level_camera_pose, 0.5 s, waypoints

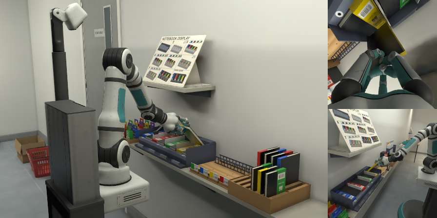R 100 449 1765, 72 50 48, 44 -87 24, 19, tips 0 -5 145, -15 4 117, 13 20 146, -11 21 146, 20 7 90. Base. Camera 637, 0 19 98, 100 2 0
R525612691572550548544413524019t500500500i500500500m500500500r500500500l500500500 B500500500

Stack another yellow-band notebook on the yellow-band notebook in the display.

R520625688574546550540411522002t500521484i497501495m492485492r507485492l500499503
